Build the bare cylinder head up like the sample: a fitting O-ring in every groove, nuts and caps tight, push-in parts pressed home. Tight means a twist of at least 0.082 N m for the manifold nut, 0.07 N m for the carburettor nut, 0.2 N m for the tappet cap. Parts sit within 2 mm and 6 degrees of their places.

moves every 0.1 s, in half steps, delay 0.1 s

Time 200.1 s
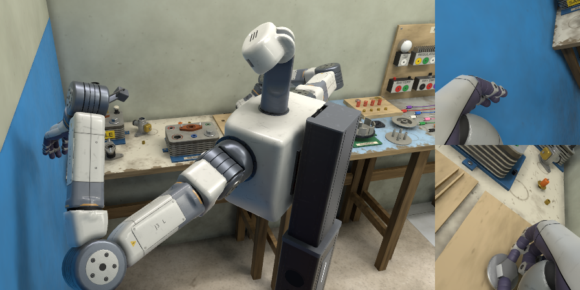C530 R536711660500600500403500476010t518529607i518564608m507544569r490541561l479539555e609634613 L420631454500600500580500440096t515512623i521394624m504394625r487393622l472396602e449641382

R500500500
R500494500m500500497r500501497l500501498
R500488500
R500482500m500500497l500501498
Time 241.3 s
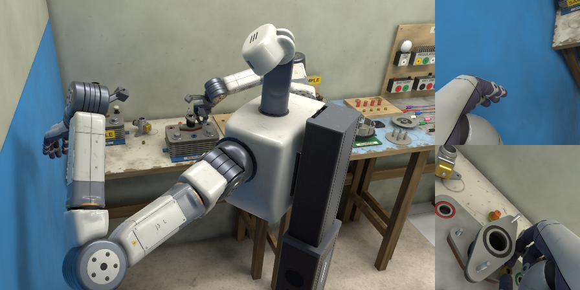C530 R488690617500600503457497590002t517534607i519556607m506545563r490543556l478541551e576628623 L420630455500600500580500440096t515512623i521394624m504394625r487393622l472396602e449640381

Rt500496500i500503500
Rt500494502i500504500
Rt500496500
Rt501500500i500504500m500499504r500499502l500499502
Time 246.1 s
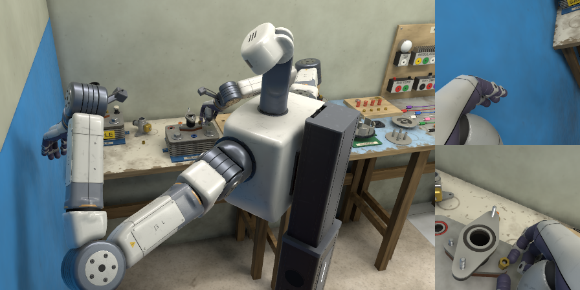C530 R489691616467594491473500596006t520532607i518563608m506543574r490540566l478540560e592633620 L419631454500600501580500440096t515512623i521394624m504394625r487393622l472396602e449640382

R447502501t497501499e441494514
R454500472e447498513
R477502455t508503500
R515504472t510503499
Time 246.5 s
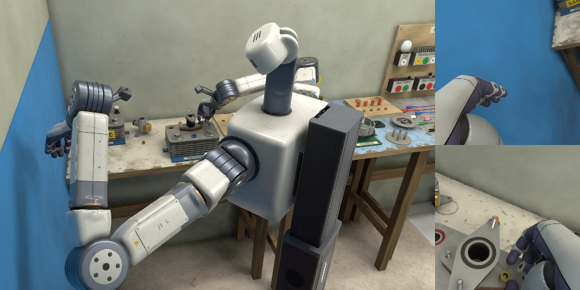C530 R486690617467594491473500596007t509531607i518562608m506543574r490540566l478540560e586632622 L421630454499600500580501440096t515512623i521394624m504394625r487393622l472396602e449640382

R551502501t503501500
R543498532
R515502545t499499500
R468500531
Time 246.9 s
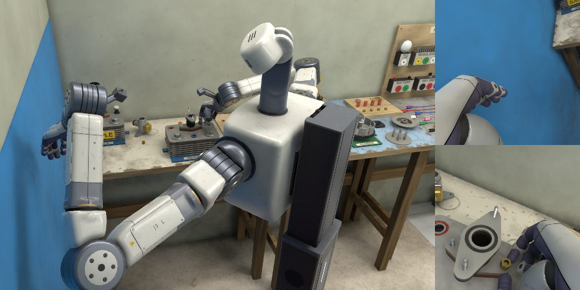C530 R490691616467594491474500596005t519533606i518563609m506543574r490540566l478540560e591632620 L420631454500600500580500440096t515512623i521394624m504394625r487393622l472396602e449640382

R441502500
R455500464
R483498446t508499502e470496509
R514498456
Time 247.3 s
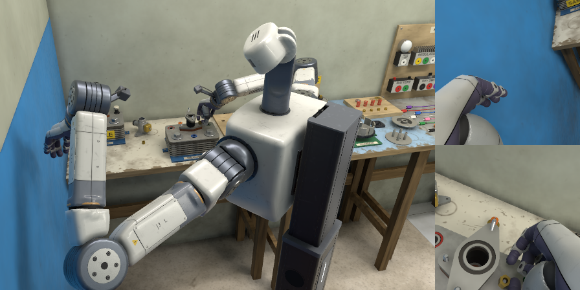C530 R486691619468594491475500597003t506535603i518562608m506543574r490540566l478540560e587633622 L421630455500600500580501440096t515512623i521394624m504394625r487393622l472396602e449640382

R532496479t512493506
R528500523t508497502
R507502544t502499500i501496498
R470500531t499500500
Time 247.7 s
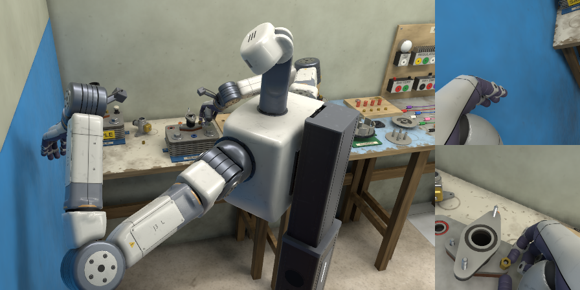C530 R489691616467594491473500596006t519532607i518563609m506543574r490540566l478540560e591632620 L419631454500600501580500440096t515512623i521394624m504394625r487393622l472396602e449640382

R447502499
R454500470
R480502450t508501501
R513500458
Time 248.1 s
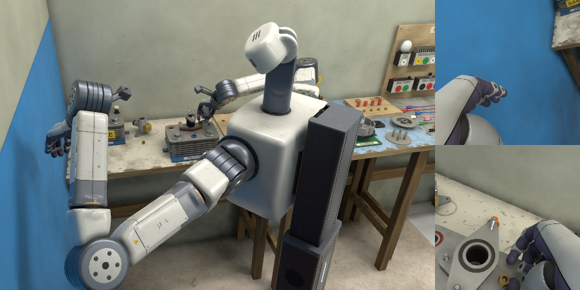C530 R486691619468594491474500597003t506535604i518562607m506543574r490540566l478540560e586632622 L421630455499600500580501440096t515512623i521394624m504394625r487393622l472396602e449640382

R534496479t513494504
R529500521t508497502
R505502541t501498501e515492496 Le500500500
R468502531
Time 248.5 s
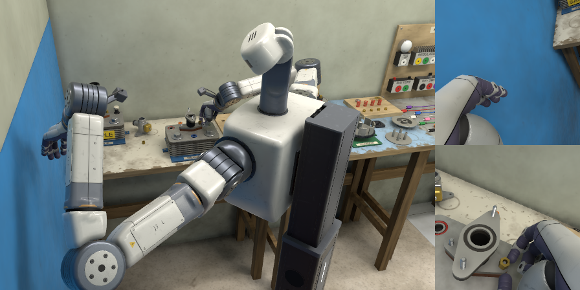C530 R490691616467594491473500596005t519533606i518563608m506543574r490540566l478540560e592633620 L419631454500600501580500440096t515512623i521394624m504394625r487393622l472396602e449640382

R445500501t498500500
R454500470t503502499
R478500450t508501500
R513500458
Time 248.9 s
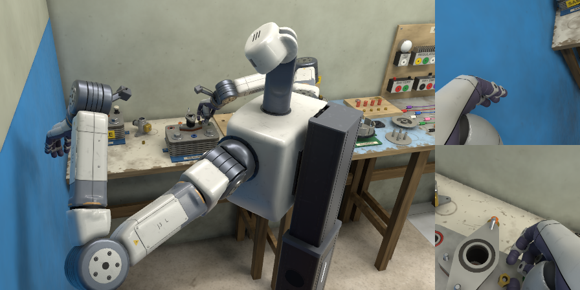C530 R486691619468594491475500597001t506536603i518562607m506543574r490540566l478540560e586632622 L421630455499600500580501440096t515512623i521394624m504394625r487393622l472396602e449640382

R534496479t513494504
R531500522t507497502
R507500544t501499501i500496499
R470502531
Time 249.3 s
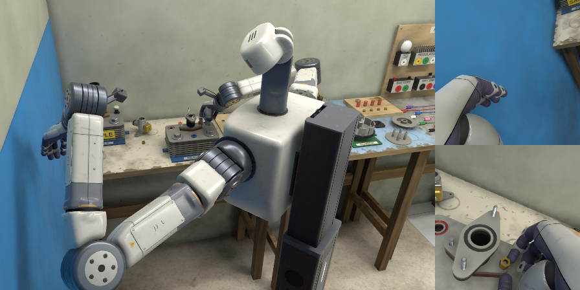C530 R489691616467594491473500596006t519532606i518563608m506543574r490540566l478540560e591633620 L419631454500600501580500440096t515512623i521394624m504394625r487393622l472396602e449640382

R445502499e438494516
R455502466t502501500e445496515
R481500446i500501500e470496507
R514500456
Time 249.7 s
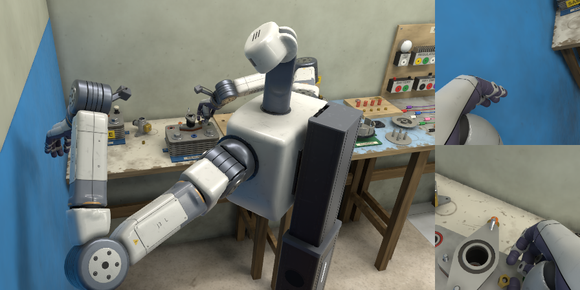C530 R486691619468594491475500597000t507537602i518562608m506543574r490540566l478540560e586632622 L421630455500600500580500440096t515512623i521394624m504394625r487393622l472396602e449640382

R534496479t512493506
R528500523t508496503i500498500
R505500543t501499501i500496499
R468502531i500498499
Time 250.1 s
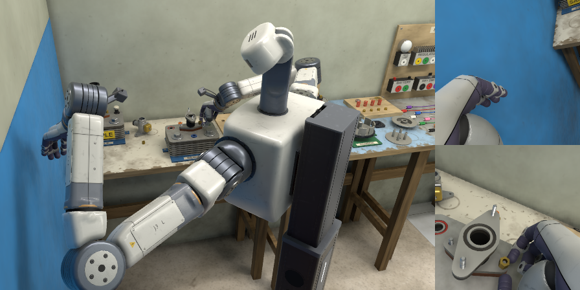C530 R490691616467594491473500596006t519532607i518564608m506543574r490540566l478540560e591632620 L419631454500600501580500440096t515512623i521394624m504394625r487393622l472396602e449640382

R445502499t498501499
R455500468
R481500448
R513500458
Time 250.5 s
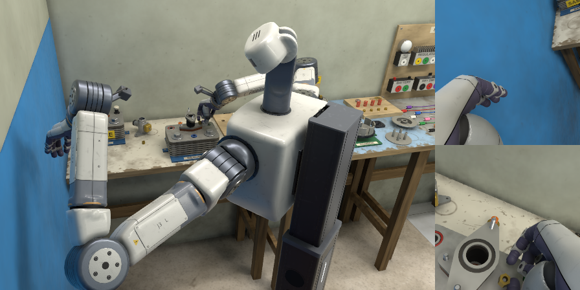C530 R486691619468594491474500597003t506535604i518562608m506543574r490540566l478540560e586632622 L421630455499600500580501440096t515512623i521394624m504394625r487393622l472396602e449640382

R534496479t513494505
R529498521t508497502
R505500541t502499501
R470502531t499500500e470492509
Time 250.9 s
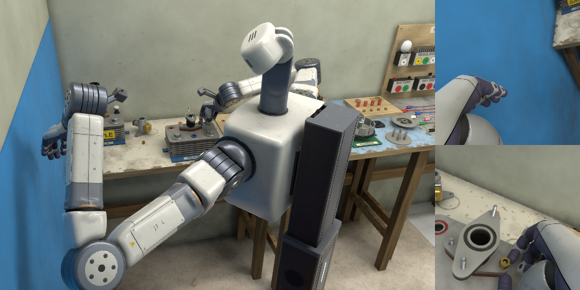C530 R489691616467594491473500596006t519532607i518563608m506543574r490540566l478540560e591633620 L419631454500600501580500440096t515512623i521394624m504394625r487393622l472396602e449640382

R447502501
R454500472
R472502449t508501500
R484500451t513498502
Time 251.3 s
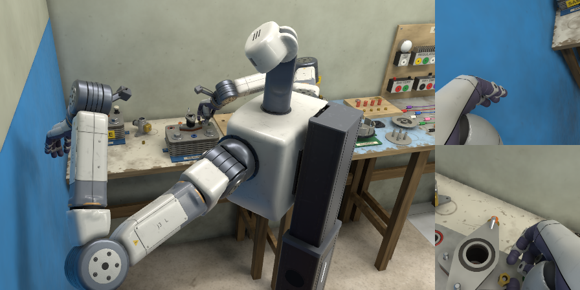C530 R486691619468594491474500597003t506534604i518562608m506543574r490540566l478540560e586632622 L421630455499600500580501440096t515512623i521394624m504394625r487393622l472396602e449641382

Rt516494504
R490500486t507498502
Rt500499501
Rt497500500i500499500
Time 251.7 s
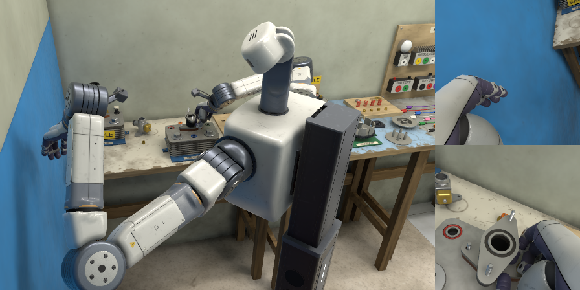C530 R484691613467594491474500597006t520532606i518563608m506543574r490540566l478540560e583632622 L419631454500600501580500440096t515512623i521394624m504394625r487393622l472396602e449641382

R504502501
R528500505
R550500517m500501501
R540500539
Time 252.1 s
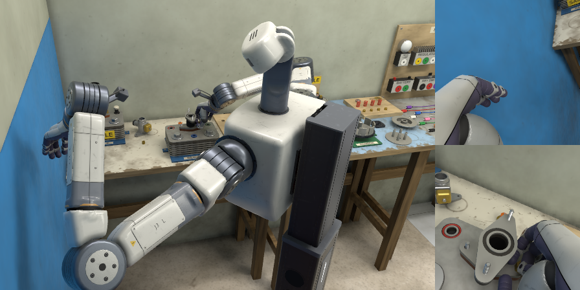C530 R485691613467594491473500596006t518532606i518563608m506543574r490540566l478540560e585632622 L419631454500600500580500440096t515512623i521394624m504394625r487393622l472396602e449641382

R521504552
R475498530i500497499
R444500496i500499500
R455500464e447496513
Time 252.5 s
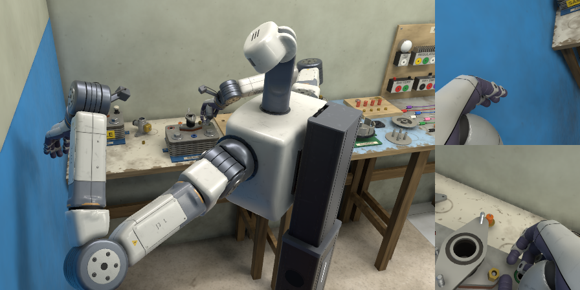C530 R489691621467594491474500597006t516532606i518562608m506544574r490540566l478540560e590633621 L421630455500600500580501440096t515512623i521394624m504394625r487393622l472396602e449641382

R481500446t507498503e470496509
R516500454e511498498
R534496477t512490507
R525498519t510494504
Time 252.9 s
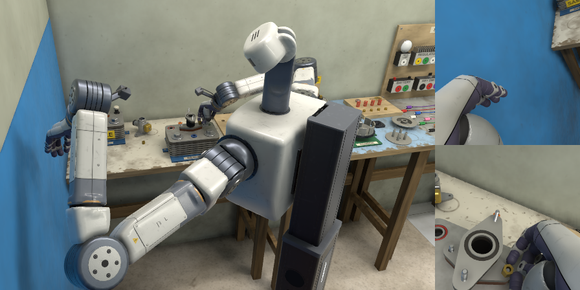C530 R487692615467594490474501596002t511536604i518562608m506544574r490540566l478540560e588632621 L420630456500600500580500440096t515512623i521394624m504394625r487393622l472396602e449640382

R503502543t502499500
R468502533t499501499
R447502501
R454500472
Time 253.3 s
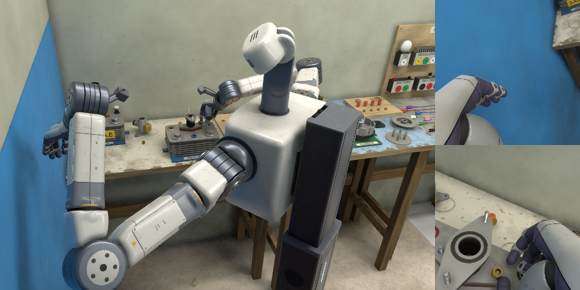C530 R489691620468594490473501596009t515529608i518562608m506544574r490540566l478540560e590632621 L420630454500600501580501440096t515512623i521394624m504394625r487393622l472396602e449640382

R481500456t506504498
R522502475t506504498
R557500502t501501500
R545500532
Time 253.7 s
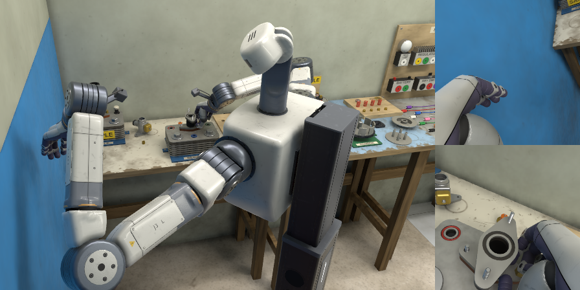C530 R485691614468594491473500596005t518533606i518562608m506544574r490540566l478540560e585633622 L419631455500600500580500440096t515512623i521394624m504394625r487393622l472396602e449640382

R511502544
R464500530t499499500e472492509
R441502498e438492516
R457498464e447496513
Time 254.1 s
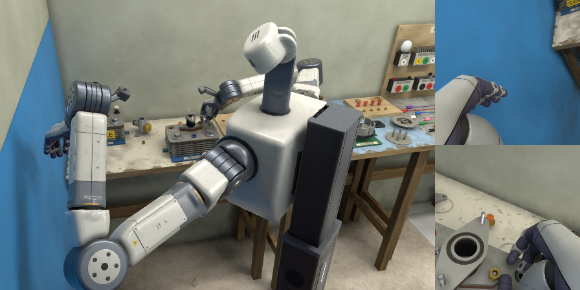C530 R488692621468594491474500597005t515532606i518562608m506544574r490540566l478540560e590632621 L420630455500600500580501440096t515512623i521394624m504394625r487393622l472396602e449640382

R483498446t508499502e470502507
R514496456t513496504e513500498
R534494477t515492506
R527498521t509495503
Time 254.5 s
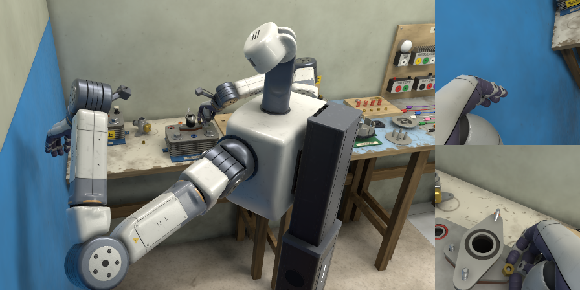C530 R488691615467594490473500596006t516534606i517564609m506544574r490540566l478540560e589632621 L420630455500600500580500440096t515512623i521394624m504394625r487393622l472396602e449640382

R505502543t500499500
R470502531
R447502501t497502499
R458500474t499505497
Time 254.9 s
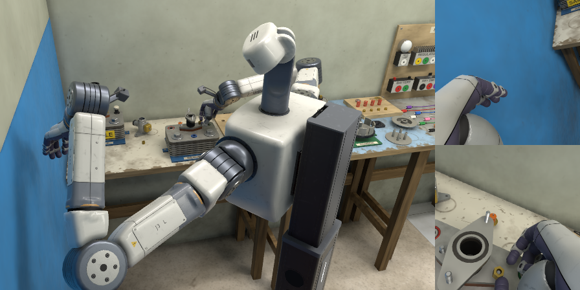C530 R487691619467594490473501596010t516527609i518562608m506544574r490540566l478540560e587632622 L421630454500600501580501440096t515512623i521394624m504394625r487393622l472396602e449640382

R484502461t502506497
R531502473t501504498
R559498502t500501500
R543500532t500499500
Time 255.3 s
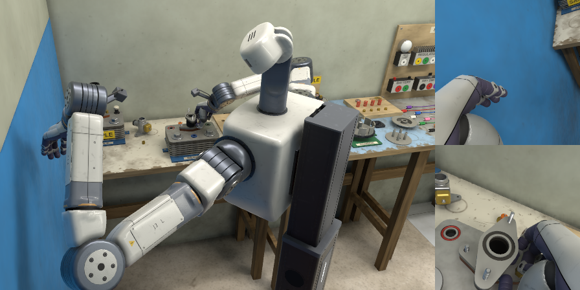C530 R485692614468594491474500596005t517533606i518562608m506544574r490540566l478540560e585633622 L419631455500600500580500440096t515512623i521394624m504394625r487393622l472396602e449640382

R509502544
R465500528e472492509
R441500498e438492518
R457498464e447496513
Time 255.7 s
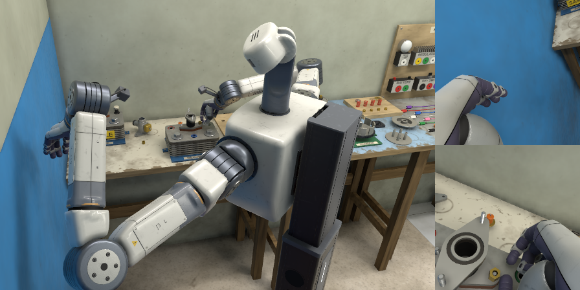C530 R488692621468594491474500597006t515532606i518562608m506544574r490540566l478540560e590632621 L420630455500600500580500440096t515512623i521394624m504394625r487393622l472396602e449640382

R483498448e470500507
R513500458t511496504
R532496479t513492506
R529500521t508497502
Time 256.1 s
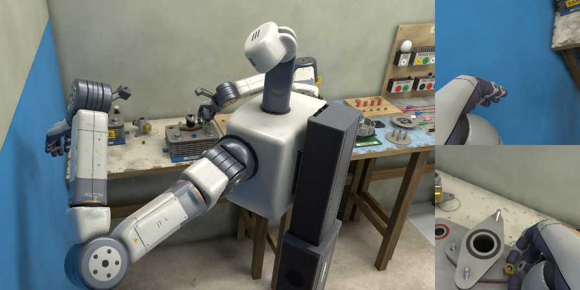C530 R487691615467594490473500596004t513534605i518563609m506544574r490540566l478540560e587632622 L420630456500600500580500440096t515512623i521394624m504394625r487393622l472396602e449640382

R507500544t502500500
R470500533t498501499
R447502501
R453500468
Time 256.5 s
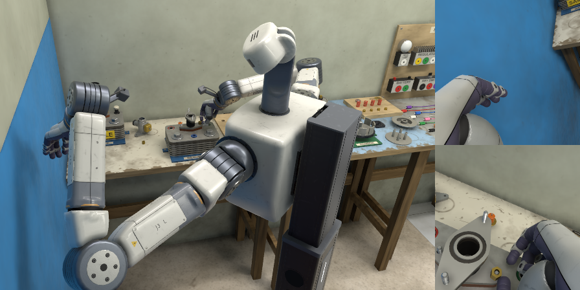C530 R489691620468594490473501596008t515530607i518562608m506544574r490540566l478540560e590632621 L420630454500600500580501440096t515512623i521394624m504394625r487393622l472396602e449640382

R481500448t508501501
R513498458
R534496481500496500500t513494505
R528500523500494498500t507497502
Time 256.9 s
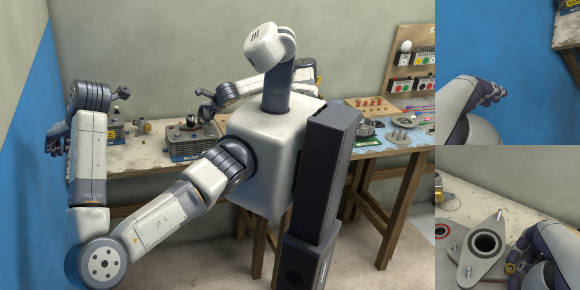C530 R487691615467594490473500596004t513535605i518564609m506544574r490540566l478540560e587633622 L420630455500600500580500440096t515512623i521394624m504394625r487393622l472396602e449640382

R505500543500488500500t501499500
R468500531500484500500e483492505
R446500497500484500500e455492513
R457500464500484500500e466496510
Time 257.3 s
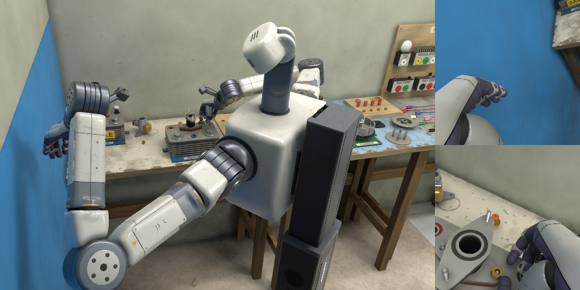C530 R488691620468594488467501594007t515531607i518562608m506544574r490540566l478540560e592632620 L420630454500600500580501440096t515512623i521394624m504394625r487393622l472396602e449641382

R487500445500482502500t508498502i500502500e498502502
R519498461500480502500t513495504e538504490
R535496486500480502500t512493505i500499500e560502482
R522498526502484498500t505501500i501495498m500500499r500500499l501500499
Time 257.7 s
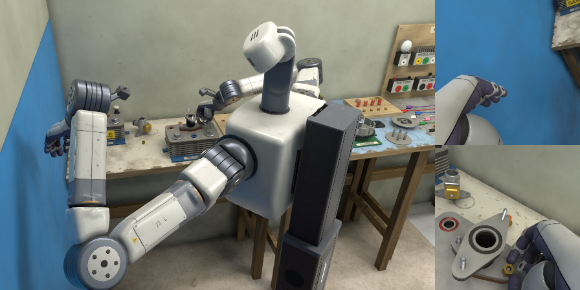C530 R487692615469594484455501589005t513534605i518564608m506544574r490540566l478540560e593632620 L420630456500600500580500440096t515512623i521394624m504394625r487393622l472396602e449640382

R495500542500484498500t500507497i502489496m500500497r500500497l501500498
R464502522500490500500t500511495i502488494l501500497
R450502485t499499501i499502501m500500501r500500501l500500501
R467498458m500500502
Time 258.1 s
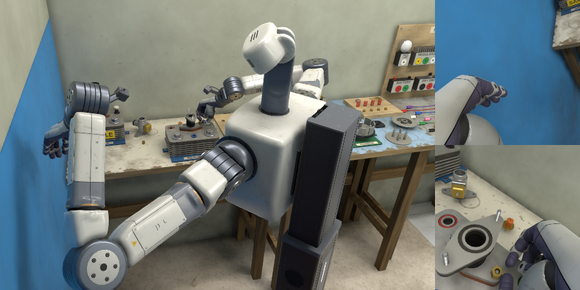C530 R487692620472594482447500585000t516536604i519555605m506544572r490540564l479540558e596632619 L420630455500600500580500440096t515512623i521394624m504394625r487393622l472396602e449640382

R495496446t505493505
R525498464t509491506
R539498488t511488507
R519498519t512491505
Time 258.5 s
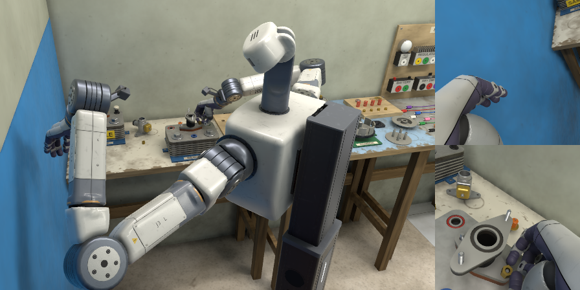C530 R488691616471594481446500584005t514534606i518563608m506544574r490540566l479540559e598632618 L420630455500600500580500440096t515512623i521394624m504394625r487393622l472396602e449640382

R494502537500502498500t503499500
R462502518500512500500t499503499
R450502485500522500500e429494524
R462498463500528500500t501505498e433494521
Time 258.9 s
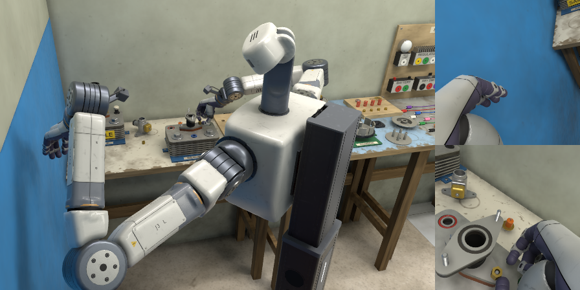C530 R488692620472594482448501586009t516528608i518562608m506544574r490540566l479540559e596633619 L420630455500600500580500440096t515512623i521394624m504394625r487393622l472396602e449640382

R488502461500530500500t505506497e459498511
R530504481500530500500e504502499
R558498506500528500500t500501500
R544498530500528500500t500499501
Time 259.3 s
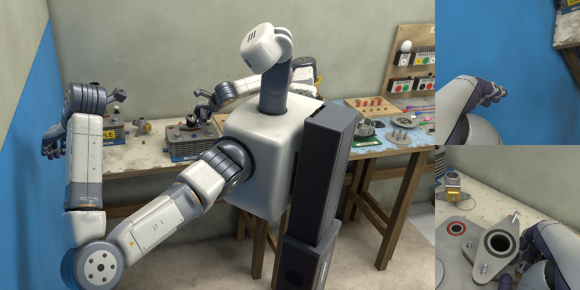C530 R485692614468594488466500594004t518534606i518562608m506544574r490540566l479540559e588632621 L419631454500600500580500440096t515512623i521394624m504394625r487393622l472396602e449640382

R516502537500530500500
R469500525500528500500
R443502502500528498500
R449500475500528500500
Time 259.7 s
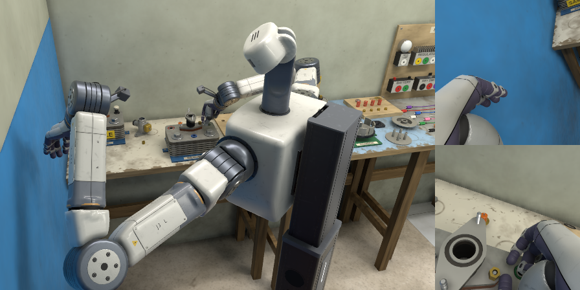C530 R489691620466594495486500599005t515533606i518562608m506544574r490540566l479540559e587632621 L420630455500600500580500440096t515512623i521394624m504394625r487393622l472396602e449640382

R467500456500526502500t507498503e421498511
R473500457500516502500t513495505e442496506
Rt515490507
Rt517488508
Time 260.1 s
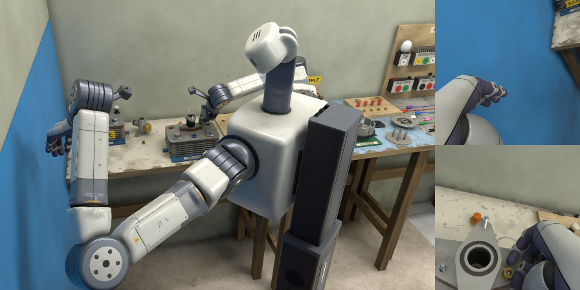C530 R487692617466594501504501600000t507542601i518562608m506544574r490540566l479540559e576632623 L421630456499600500580500440096t515512623i521394624m504394625r487393622l472396602e449640382

R475498490502498498500t517491505
Rt501499500
R507500505t499501499
R532500503t497503498
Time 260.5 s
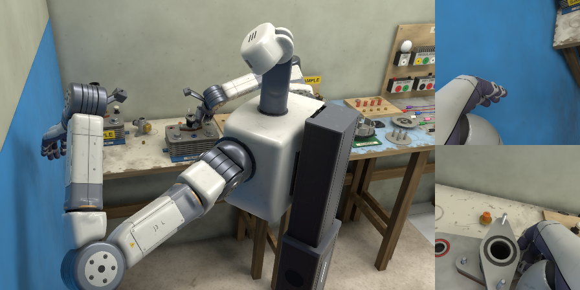C530 R483692614466594501502500600009t521529608i518562608m506544574r490540566l479540560e572632624 L420631454500600500580500440096t515512623i521394624m504394625r487393622l472396602e449640382

R548498502500498500500t498501498i500501500
R529500509500486500500t498500499i500501500
R499498516500476500500
R485498516500482500500i500499499
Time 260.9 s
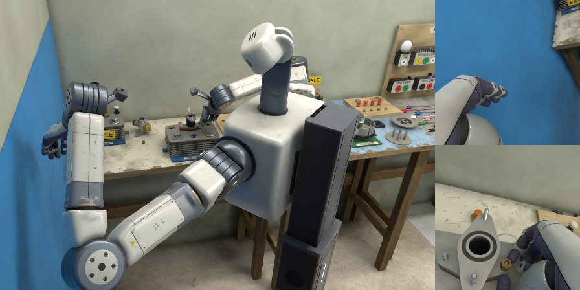C530 R488692615466594499499500600008t518531606i518564609m506544574r490540566l479540560e580632623 L419631455500600500580500440096t515512623i521394624m504394625r487393622l472396602e449640382

R490500508500492500500
hold
hold
hold
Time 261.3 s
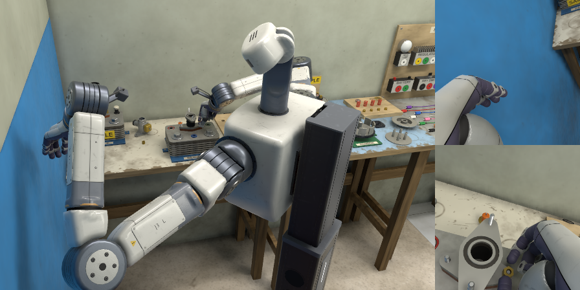C530 R487691617466594497490500600008t518531606i518563608m506544574r490540566l479540560e582632622 L419631455500600500580500440096t515512623i521394624m504394625r487393622l472396602e449640382

hold
R498500500500504502500
R498500500501510506500
R500500498502516511500
